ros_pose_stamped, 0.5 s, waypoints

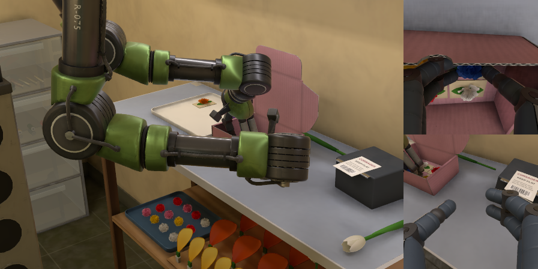R 428 -241 128, 81 43 -40, 50 -86 10, 37, tips 0 -27 145, 12 26 147, -12 26 147. L 530 41 28, 14 14 -98, 1 99 14, 27, tips 0 22 145, 12 -21 146, -12 -23 147. Base. Camera -326 -1044 651, 52 76 -40, 81 -58 -4
right_pose: {position: {x: 0.4275, y: -0.2411, z: 0.1282}, orientation: {x: -0.800, y: -0.242, z: -0.539, w: 0.103}}
right_gripper: {position: 0.0367}
right_thumb: {thumb_x: 0.0000, thumb_y: -0.0274, thumb_z: 0.1455}
right_index: {index_x: 0.0115, index_y: 0.0265, index_z: 0.1467}
right_middle: {middle_x: -0.0115, middle_y: 0.0265, middle_z: 0.1467}
left_pose: {position: {x: 0.5303, y: 0.0413, z: 0.0277}, orientation: {x: 0.009, y: 0.995, z: 0.069, w: 0.068}}
left_gripper: {position: 0.0271}
left_thumb: {thumb_x: 0.0000, thumb_y: 0.0223, thumb_z: 0.1452}
left_index: {index_x: 0.0115, index_y: -0.0209, index_z: 0.1463}
left_middle: {middle_x: -0.0115, middle_y: -0.0228, middle_z: 0.1466}
base: {forward: 0.0000, left: 0.0000, turn_left: 0.000}

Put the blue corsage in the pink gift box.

right_pose: {position: {x: 0.4275, y: -0.2412, z: 0.1282}, orientation: {x: -0.799, y: -0.242, z: -0.540, w: 0.103}}
right_gripper: {position: 0.0372}
right_thumb: {thumb_x: 0.0000, thumb_y: -0.0280, thumb_z: 0.1454}
right_index: {index_x: 0.0115, index_y: 0.0265, index_z: 0.1461}
right_middle: {middle_x: -0.0115, middle_y: 0.0265, middle_z: 0.1461}
left_pose: {position: {x: 0.5305, y: 0.0414, z: 0.0253}, orientation: {x: 0.009, y: 0.995, z: 0.069, w: 0.069}}
left_gripper: {position: 0.0366}
left_thumb: {thumb_x: 0.0000, thumb_y: 0.0273, thumb_z: 0.1452}
left_index: {index_x: 0.0115, index_y: -0.0271, index_z: 0.1471}
left_middle: {middle_x: -0.0115, middle_y: -0.0263, middle_z: 0.1466}
base: {forward: 0.0001, left: 0.0000, turn_left: 0.000}
